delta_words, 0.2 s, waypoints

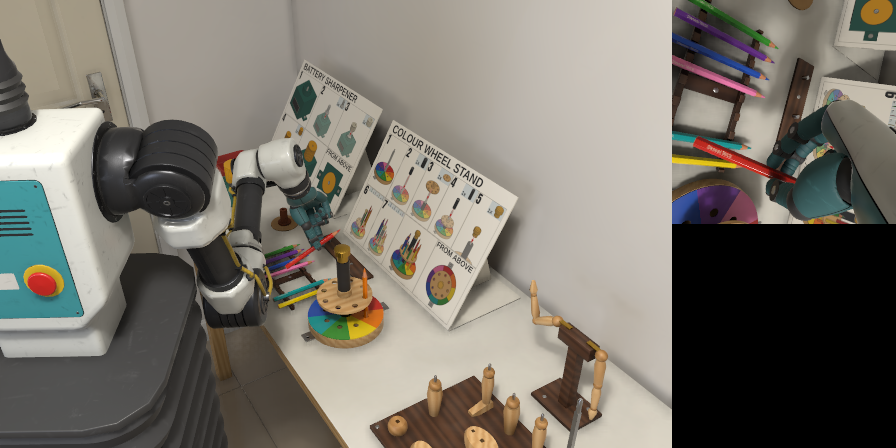R -81 823 1179, 34 87 -36, 0 39 92, 7, tips 15 35 125, 24 57 125, 6 58 125, -9 41 64, -21 39 57. Base. Camera 1746, -3 55 83, 100 5 0

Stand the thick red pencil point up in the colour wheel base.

R right 25 up 35 near 20 tipnear 1 cw 12 tipright 24 close 3t500503499i500499499m500499500r500500500l500500500 B500500500
